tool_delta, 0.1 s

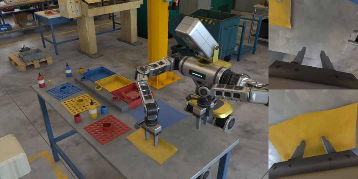R 60 890 1050, 1 100 0, -63 0 77, 56. L 320 772 1027, 0 100 0, 77 0 64, 50. Base. Camera 904, -2 47 88, 100 4 0

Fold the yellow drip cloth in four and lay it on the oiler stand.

R500500502500500500493 L500500500
